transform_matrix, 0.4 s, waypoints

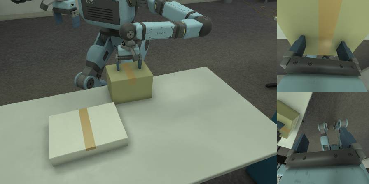R 534 94 326, 0 0 -100, 0 -100 0, 94. L 504 402 150, 0 0 -100, 57 -82 0, 94. Camera 1268 813 655, -72 -34 -61, -43 90 1
right matrix: 1.000 0.000 0.001 0.534 0.000 -1.000 0.002 0.094 0.001 -0.002 -1.000 0.326; gripper: 0.094
left matrix: 0.820 0.572 0.001 0.504 0.572 -0.820 0.000 0.402 0.001 0.000 -1.000 0.150; gripper: 0.094

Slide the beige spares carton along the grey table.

right matrix: 1.000 0.000 0.000 0.535 0.000 -1.000 0.000 0.095 0.000 0.000 -1.000 0.325
left matrix: 0.820 0.572 0.001 0.508 0.572 -0.820 0.000 0.487 0.001 0.000 -1.000 0.145
